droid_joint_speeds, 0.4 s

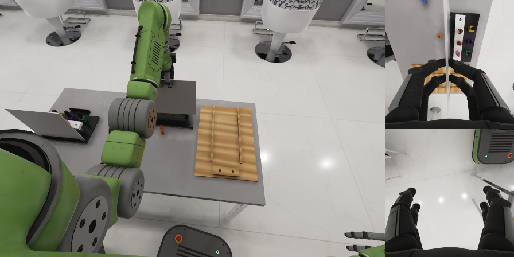R joints 60 -24 69 63 128 138 -23, 268 -527 150, 0 0 -100, -1 100 0, 126, tips 18 -74 147, 18 74 147, -18 74 147, -18 -74 147. L joints 9 28 60 28 119 150 -60, 622 282 316, 4 -1 -100, 98 18 3, 0, tips 18 3 145, 18 -12 145, -18 -11 144, -18 4 145. Torso joints 802. Base. Head 16 56. Camera 101 19 837, 53 16 -83, 28 -96 0

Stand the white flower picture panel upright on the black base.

[0.00, 0.00, 0.00, 0.00, 0.00, 0.00, 0.00, 0.00, 0.000, 0.000, 0.000, 0.000, 0.000, 0.000, 0.000, 0.000, 0.000, 0.000, 0.000, 0.000, 0.10, -0.18, -0.22, 0.27, 0.22, -0.28, 0.07, 1.00, 0.000, 0.000, 0.000, 0.000, 0.000, 0.000, 0.000, 0.000, 0.000, 0.000, 0.000, 0.000, 0.000, 0.000, 0.000, 0.000, 0.00, 0.00]
